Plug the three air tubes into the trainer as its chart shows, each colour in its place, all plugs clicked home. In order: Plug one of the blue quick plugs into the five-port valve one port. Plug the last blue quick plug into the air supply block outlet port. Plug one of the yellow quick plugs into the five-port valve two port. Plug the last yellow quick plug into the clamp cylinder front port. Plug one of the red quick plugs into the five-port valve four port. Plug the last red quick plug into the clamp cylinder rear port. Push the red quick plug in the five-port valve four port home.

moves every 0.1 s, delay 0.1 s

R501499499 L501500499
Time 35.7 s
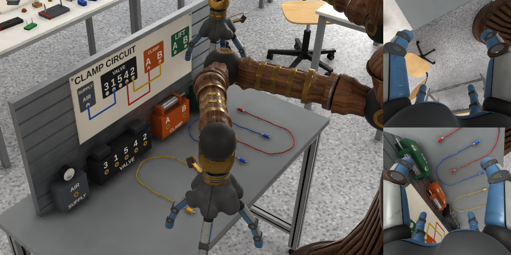C537 R525741674500600500474500403195t500390679i609500679m500609679r391500679e607683737 L516738464500600500526500596195t500610679i610500679m500390679r390500679e525683565

B500503497
B499512489
B498525479
B497536469
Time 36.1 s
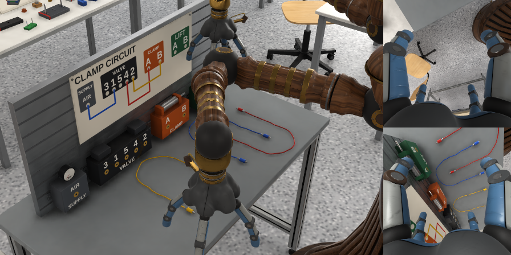C537 R528742674500600499470500404195t500390679i609500679m500609679r391500679e612683733 L511738465500600499530501595195t500610679i610500679m500390679r390500679e524684565

B496546461
B496554454
B496559449
B496561446
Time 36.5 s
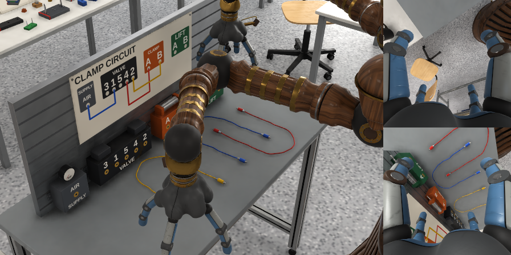C537 R536741669500600500460500408195t500390679i609500679m500609679r391500679e624683722 L495738462500600500540500591195t500610679i610500679m500390679r390500679e520684562

B496561446
B497559448
B497554453
B497547459
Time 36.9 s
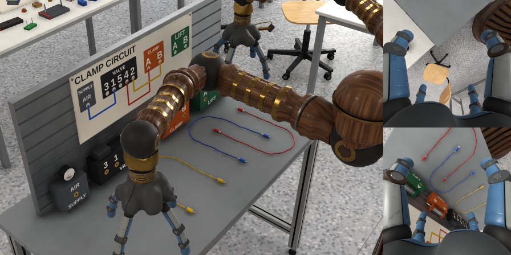C537 R547741662500600500444500417195t500390679i609500679m500609679r391500679e646683695 L471738466500600500556500583195t500610679i610500679m500390679r390500679e513684560

B497538467
B498527476
B498514487
hold
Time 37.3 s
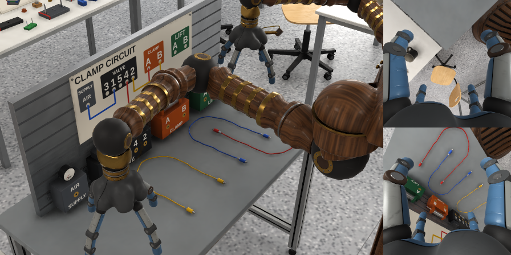C537 R551741658500600500438500422195t500390679i609500679m500609679r391500679e652683685 L460739468501600500562500578195t500610679i610500679m500390679r390500679e510684559

hold
hold
hold
hold
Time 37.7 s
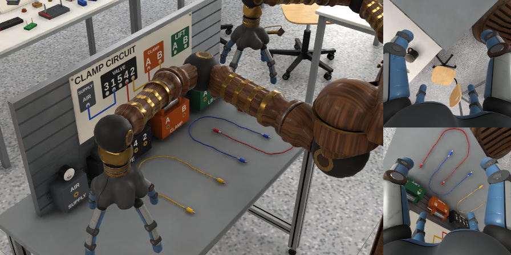C537 R552742659500600500438500422195t500390679i609500679m500609679r391500679e653683684 L461738470500600500562500578195t500610679i610500679m500390679r390500679e510684559

hold
Ri505500498r495500498
Ri517500492r483500492
Ri522500489r478500489
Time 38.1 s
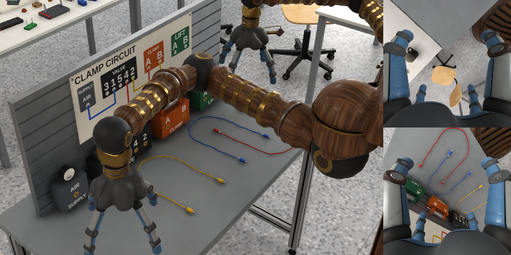C537 R552741658500600500438500422195t500390679i615500677m500609679r385500677e652683684 L461738469500600500562500578195t500610679i610500679m500390679r390500679e510684559

Ri523500487r477500487
Ri517500489r483500489
Ri513500491r487500491
Ri509500493r491500493
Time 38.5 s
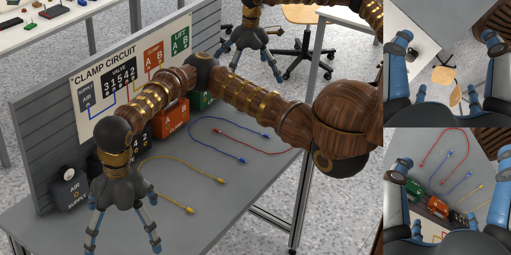C537 R552741658500600500438500422195t500390679i640500662m500609679r360500662e652683684 L461738469500600500562500578195t500610679i610500679m500390679r390500679e510684559

Ri506500495r494500495
Rt500502500m500498500 L500499499500501500500t500498500i498500500m500502500r502500500
Rt500508500m500493500 L495492502496506502500t500492500i492500500m500508500r508500500
Rt500512500m500488500 L489483504491513505500t500488500i488500500m500512500r512500500
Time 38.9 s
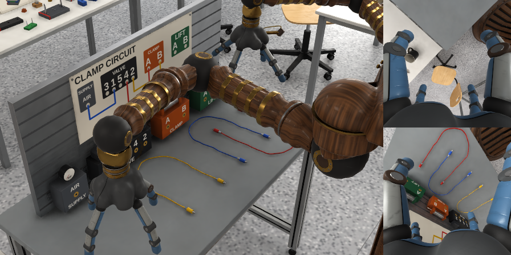C537 R552741658500600500438500422193t500393679i646500658m500606679r354500658e653683684 L460737469499600497565503576193t500607679i606500679m500393679r393500679e511684560

Rt500511500m500489500 L485477507487518508500t500489500i489500500m500511500r511500500
Rt500508500m500489500 L482473508485521509500t500492500i489500500m500511500r511500500
Rt500505500m500489500 L481472508484523510500t500495500i489500500m500511500r511500500
Rt500505500m500489500 L480472507483523510500t500495500i489500500m500511500r511500500e525512518
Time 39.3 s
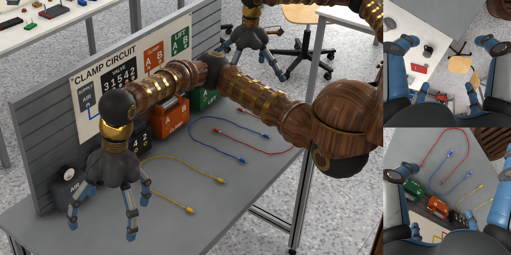C537 R552741659500600500438500422168t500405679i646500658m500593679r354500658e652683684 L452727472485597481581523553168t500595679i593500679m500407679r407500679e518687566

Rt500506500m500489500 L480472507483523510500t500494500i489500500m500511500r511500500
Rt500507500m500489500 L481472507483523509500t500493500i489500500m500511500r511500500
Rt500508500m500489500 L481473506483523509500t500492500i489500500m500512500r511500500
Rt500508500m500489500 L481473506484523509500t500492500i488500500m500512500r512500500
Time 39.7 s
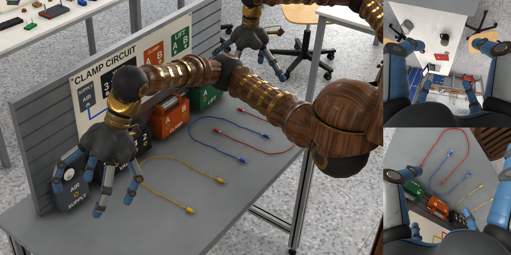C537 R552741659500600500438500422144t500415679i646500658m500578679r354500658e652683684 L442713476460585466589545508144t500586679i578500679m500422679r422500679e529694573

Rt500508500m500489500 L483473505483523509500t500491500i488500500m500512500r512500500
Rt500508500m500488500 L485472503482523508500t500491500i488500500m500512500r512500500
Rt500508500m500488500 L487472502482523506500t500491500i488500500m500512500r512500500e507511503
Rt500508500m500488500 L489473501482523505500t500491500i488500500m500512500r512500500
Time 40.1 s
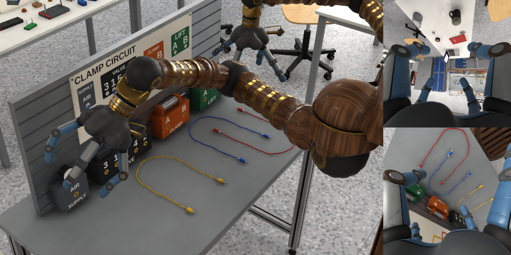C537 R552741659500600500438500422123t500424679i646500658m500566679r354500658e652683684 L434702478441572464580551469121t500576679i566500679m500435679r434500679e532699575

Rt500509500m500488500 L493472500481522504500t500489500i488500500m500512500r512500500
Rt500511500m500487500 L495472499480522503500t500488500i488500500m500512500r512500500
Rt500512500m500487498 L498472498480521501500t500488500i487500500m500513500r513500500
Rt500512499m500487492 L500472496479520500500t500487500i487500500m500513500r513500500
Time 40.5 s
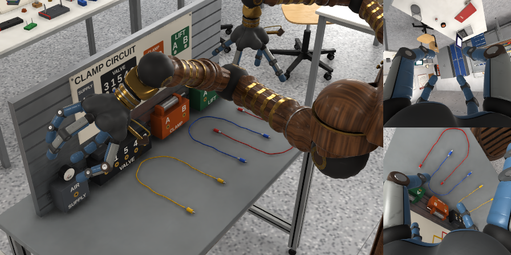C537 R552741659500600500438500422092t500438679i646500658m500549679r354500658e652683684 L431687479425557468558536427090t500560679i549500679m500451679r451500679e531702574

Rt500513499m500488488 L503472494478520499500t500487500i487500500m500513500r513500500
Rt500512500m500489487 L506473494477519498500t500487500i487500500m500513500r513500500e490500493
Rt500511497m500488491 L510473493477517497500t500487500i487500500m500513500r513500500
R501501498t500511491m500488495 L513473493476516496500t500487499i487500499m500513499r513500499
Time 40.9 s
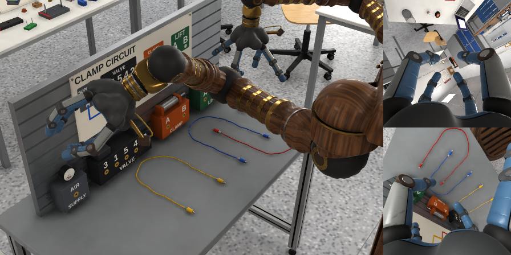C537 R552741658500600500438500422064t500451679i646500658m500535666r354500658e652683684 L432676478418550472537509408062t500546679i536500679m500464679r464500679e528702571

R501512491t500511488m500490498 L513475494475515495500t500487499i493500499m500507499r507500499
R500525483t500512488 L512478496475514495500t500488500i495500500m500505500r505500500e491504493
R499538476500499500500t500511493m500495500 L509481500475514496500t500494501i499500500m500501500r501500500e495509496
R499546471500498500500t500508496 L506484505474514497500t500497498i489500496m500510496r511500496e497514495
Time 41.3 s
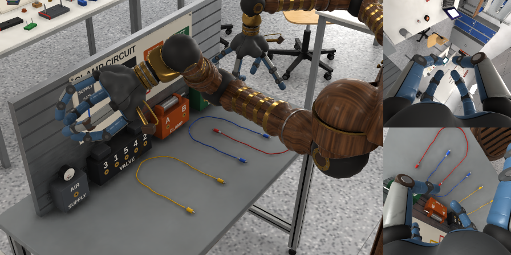C537 R552749654500600500438500422038t500467665i646500658m500524663r354500658e652687684 L438665476415546472515470406036t500530679i526500679m500474679r474500679e522702568

R499549470t500506499 L503488509474514498500t500498500i499500500m500501500r501500500e499521495
R499548470t500504500 L501491512474514499500t500496499i497500499m500503499r503500499e497532491
R500542473500499500500t500504500 L499493513477512501500t500491497i492500496m500509496r508500496e484549472
R500535477500498501500t500502500 L497496514482510501500t500499500i502500501m500498501r498500501e472560453
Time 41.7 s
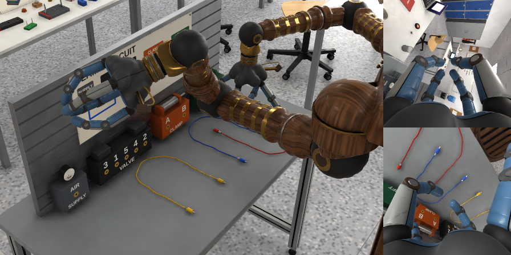C537 R552773640501600500440500420027t500475663i646500658m500522663r354500658e646701682 L439659483410536474494432427025t500524677i520500677m500480677r480500677e518716561

R499531479t500503498i498500502m500497498r502500502 L495499513484509501500t500501501e470558442
R500535478t500502500i501500500m500500499r499500500 L493501516482510501500i507500503r493500503e474554438
R500540476500499500500t500502500m500501500 L491502521479512502500e479551435
R500538479 L489504526478513503500e485546434
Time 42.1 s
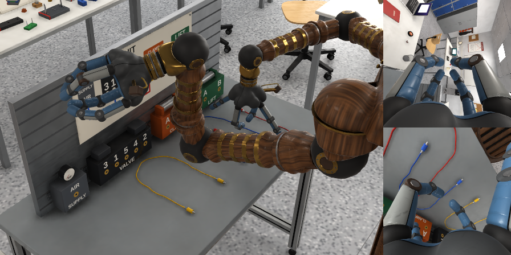C537 R551787632500600500441500419023t500478662i646500658m500521662r354500658e644708681 L436659490407529476487416448029t500525678i524500679m500476679r476500679e508734542

R501532487m500501501 L488506529478514503500m500499500e490540436
R501524493 L487507531478514504500e494533439
R501512496 L486508533479514504500e497528441
L485510534480514504500e498522442
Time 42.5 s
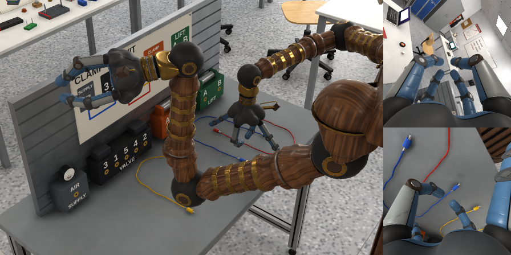C537 R551800627500600500441500419024t500478663i645500658m500522663r355500658e641717678 L429662506402517487485402487030t500525679i525500679m500475679r475500679e502753508

L484512535480514505500e499518442
L484514536481515505500e499513442
L486518537482516504500e500508442
L488523538482517503500e501505442
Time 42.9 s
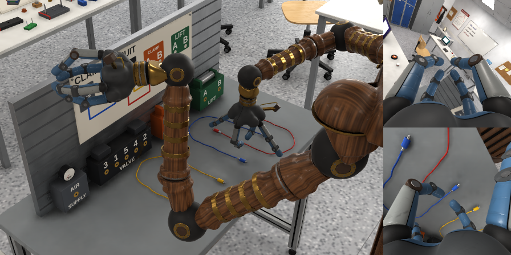C537 R551800627500600500441500419024t500478663i645500658m500522663r355500658e641717678 L423667521400510500490402516030t500525679i525500679m500475679r475500679e502757490

L490529539483519502500e503502442
L496538539487521500500e508504445
L502546537491522498500e512506449
L509550531496521496500e515504447
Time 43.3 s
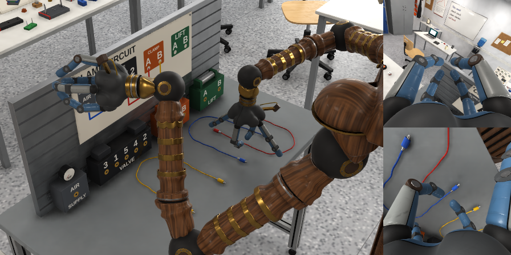C537 R551800627500600500441500419024t500478663i645500658m500522663r355500658e641717678 L420682539403511524500409540030t500525679i525500679m500475679r475500679e503759466

L514553525501520493500e517500444
L519555518506518490500e521498443
L523556512510516488500e524497444
L527556508512515486500e526495444
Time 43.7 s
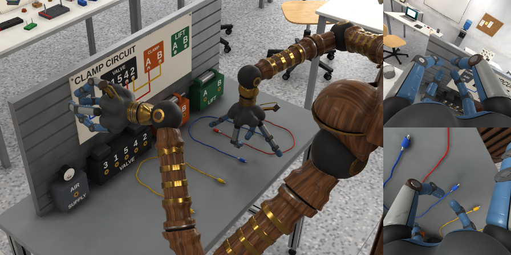C537 R551800627500600500441500419024t500478663i645500658m500522663r355500658e641717678 L426707550414518548501407537030t500525679i525500679m500475679r475500679e511760443

L528556505514514485500e527491445
L529556501515512484500e535500455
L530556500515511484500e539505464
L531555500516511484500e535498464
